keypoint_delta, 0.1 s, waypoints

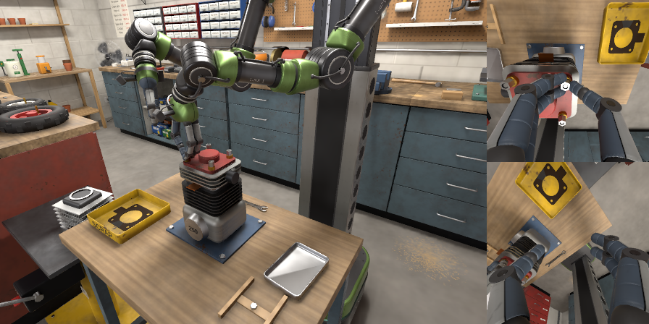R -282 240 834, 0 100 0, -28 0 96, 70, tips 0 -45 145, 12 43 147, -12 43 146. L -163 297 679, -4 100 -5, -74 0 67, 2, tips 0 9 144, 12 -10 147, -12 -10 147. Base. Camera 549, -2 44 90, 100 4 0

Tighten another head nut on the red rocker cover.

R500501500502499496498499504t500500500i500500500m500500500 L502500499501500501489500502t500484492i500516493m500516492 B500500500
